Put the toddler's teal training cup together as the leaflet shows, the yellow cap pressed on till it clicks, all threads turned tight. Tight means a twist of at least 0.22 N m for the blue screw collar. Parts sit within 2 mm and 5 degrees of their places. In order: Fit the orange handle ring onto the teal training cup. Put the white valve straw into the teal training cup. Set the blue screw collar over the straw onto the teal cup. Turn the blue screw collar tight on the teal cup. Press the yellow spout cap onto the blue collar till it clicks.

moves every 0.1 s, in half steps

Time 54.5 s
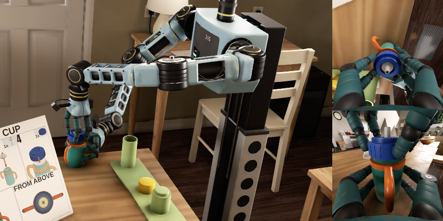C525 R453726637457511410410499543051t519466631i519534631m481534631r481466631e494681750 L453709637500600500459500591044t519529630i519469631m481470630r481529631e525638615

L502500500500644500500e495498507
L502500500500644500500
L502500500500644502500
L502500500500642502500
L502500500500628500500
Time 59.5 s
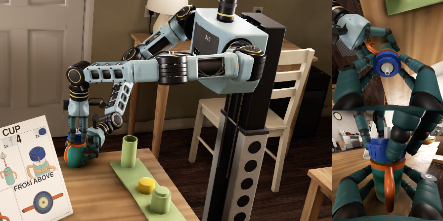C525 R453726637457511410410499543051t519466631i519534631m481534631r481466631e494681750 L453709637500600500523500403048t519531631i519467631m481468631r481532631e524634616

L502500502500506500500t500495500i500505500m500499500r500495500
L502500500500520500500t500498500i500503500m500503500
L502498500500538500500t500495499i500510498m500511498r500491498
L502500500500572500500t500491498i500517496m500518496r500485496
L502500500500604500500t500490498i500518496m500518496r500484496
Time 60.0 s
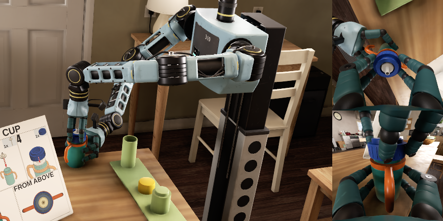C525 R453726637457511410410499543051t519466631i519534631m481534631r481466631e494681750 L452709637500600500497500400045t519529631i519469631m481470630r481529631e524635616

L504500501500628500500m500516497
L504500501500640500500
L504500501500644500500
L504500499500644500500
L504500499500644500500
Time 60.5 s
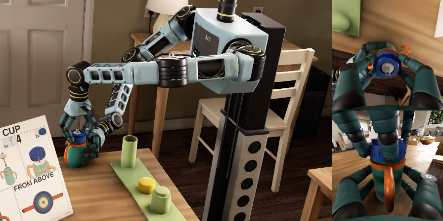C525 R453726637457511410410499543051t519466631i519533631m481534631r481466631e494681750 L453710637500600500422500438044t519529631i519469631m481470631r481529631e524636615

L502500500500644500500
L502500500500644500500
L502500500500644500500
L504500499500644500500
L504500499500644500500
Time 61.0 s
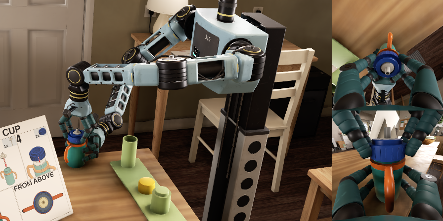C525 R453726637457511410410499543051t519466631i519533631m481534631r481465631e494681750 L453710637500600500409500542044t519529631i519469631m481470631r481529631e524638615

L504500499500644500500
L502500500500644500500
L502500500500644500500
L502500500500644500500
L502500500500644502500
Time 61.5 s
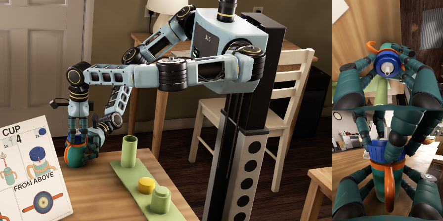C525 R453726637457511410410499543051t519466631i519534631m481534631r481465631e494681750 L453710637500600500486500599044t519529631i519469631m481470631r481530631e525639615

L502500500500642502500
L502500500500626500500e497498507
L502500500498608500500
L502500500498582500500
L502500500498562500500
